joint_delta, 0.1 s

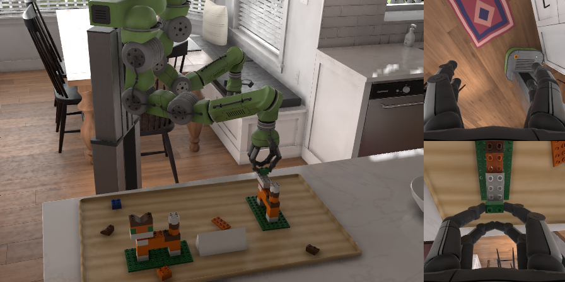R joints 7 -7 81 38 121 146 -92, 528 -258 140, 0 -1 -100, -90 -43 0, 24, tips 18 -20 146, 18 21 146, -18 5 141, -18 -4 141. L joints 40 -38 69 83 63 -152 113, 317 397 72, 0 0 -100, 0 -100 0, 126, tips 18 74 147, 18 -74 147, -18 -74 147, -18 74 147. Torso joints 818. Base. Camera 625 -1721 982, -17 87 -46, 98 20 3

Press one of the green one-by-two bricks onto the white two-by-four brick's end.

R501497509498497506494485t500536480i500451468m500470479r500530478 L501498500502500500499500 B500500500
